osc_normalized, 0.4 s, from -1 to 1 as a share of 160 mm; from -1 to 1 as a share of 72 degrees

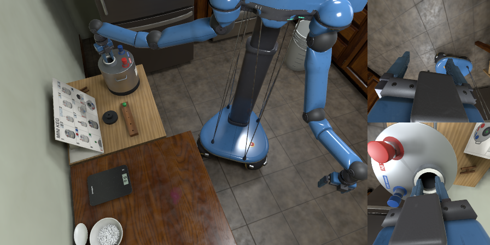R 149 -864 238, 0 0 -100, 82 -57 0, 33. L 526 472 85, 0 0 -100, 0 -100 0, 94. Base. Camera 1053 -87 1250, -50 -17 -85, -29 96 -3

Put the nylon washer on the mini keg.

[0.001, -0.001, -0.012, 0.004, -0.001, 0.000, 0.51, 0.000, 0.000, 0.000, 0.000, 0.000, 0.000, -1.00, 0.000, 0.000, 0.000]
